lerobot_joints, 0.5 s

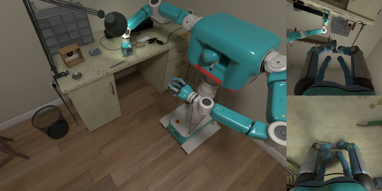R joints 28 95 -49 88 97 -66 46, 362 -617 763, -1 -1 -100, 70 -71 0, 18, tips 0 -15 123, 16 0 123, 0 16 123, -16 0 124. L joints 58 50 -68 114 -16 9 54, 416 -21 936, 12 -99 -5, 49 10 -87, 28, tips 0 21 123, 20 0 123, 0 -21 123, -21 0 123. Torso joints 356. Camera 881 372 1540, -37 -52 -77, -82 57 1
{"right_j1.pos": 27.9, "right_j2.pos": 95.2, "right_j3.pos": -48.7, "right_j4.pos": 87.7, "right_j5.pos": 97.4, "right_j6.pos": -65.6, "right_j7.pos": 46.0, "right_grip.pos": 14, "right_thumb_x.pos": 0.0, "right_thumb_y.pos": -15.2, "right_thumb_z.pos": 123.3, "right_index_x.pos": 16.4, "right_index_y.pos": 0.0, "right_index_z.pos": 123.2, "right_middle_x.pos": 0.0, "right_middle_y.pos": 16.0, "right_middle_z.pos": 123.4, "right_ring_x.pos": -15.7, "right_ring_y.pos": 0.0, "right_ring_z.pos": 123.5, "left_j1.pos": 58.1, "left_j2.pos": 49.8, "left_j3.pos": -67.8, "left_j4.pos": 114.3, "left_j5.pos": -16.1, "left_j6.pos": 8.9, "left_j7.pos": 54.0, "left_grip.pos": 22, "left_thumb_x.pos": 0.0, "left_thumb_y.pos": 20.7, "left_thumb_z.pos": 123.1, "left_index_x.pos": 20.5, "left_index_y.pos": 0.0, "left_index_z.pos": 123.3, "left_middle_x.pos": 0.0, "left_middle_y.pos": -20.7, "left_middle_z.pos": 123.2, "left_ring_x.pos": -21.3, "left_ring_y.pos": 0.0, "left_ring_z.pos": 123.0, "t1.pos": 355.7}

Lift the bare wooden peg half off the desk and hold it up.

{"right_j1.pos": 28.0, "right_j2.pos": 94.9, "right_j3.pos": -48.8, "right_j4.pos": 87.5, "right_j5.pos": 97.4, "right_j6.pos": -65.7, "right_j7.pos": 45.9, "right_grip.pos": 0, "right_thumb_x.pos": 0.0, "right_thumb_y.pos": -9.1, "right_thumb_z.pos": 121.7, "right_index_x.pos": 7.4, "right_index_y.pos": 0.0, "right_index_z.pos": 121.6, "right_middle_x.pos": 0.0, "right_middle_y.pos": 6.4, "right_middle_z.pos": 121.8, "right_ring_x.pos": -7.7, "right_ring_y.pos": 0.0, "right_ring_z.pos": 121.6, "left_j1.pos": 58.2, "left_j2.pos": 49.8, "left_j3.pos": -67.9, "left_j4.pos": 114.3, "left_j5.pos": -16.1, "left_j6.pos": 8.8, "left_j7.pos": 54.1, "left_grip.pos": 22, "left_thumb_x.pos": 0.0, "left_thumb_y.pos": 20.8, "left_thumb_z.pos": 123.1, "left_index_x.pos": 20.6, "left_index_y.pos": 0.0, "left_index_z.pos": 123.3, "left_middle_x.pos": 0.0, "left_middle_y.pos": -20.6, "left_middle_z.pos": 123.3, "left_ring_x.pos": -21.2, "left_ring_y.pos": 0.0, "left_ring_z.pos": 122.9, "t1.pos": 355.7}
